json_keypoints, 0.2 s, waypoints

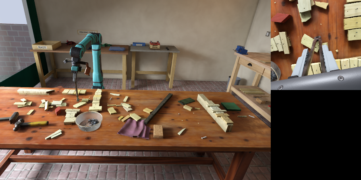R 572 -79 996, 2 -17 -98, -99 -12 0, 29. Base. Camera 1882 379 1543, -90 3 -44, 2 100 4
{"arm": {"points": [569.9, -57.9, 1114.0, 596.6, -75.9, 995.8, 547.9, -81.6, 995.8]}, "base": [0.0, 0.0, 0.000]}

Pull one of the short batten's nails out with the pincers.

{"arm": {"points": [568.7, -57.6, 1101.5, 600.6, -75.3, 983.4, 541.9, -81.8, 983.3]}}
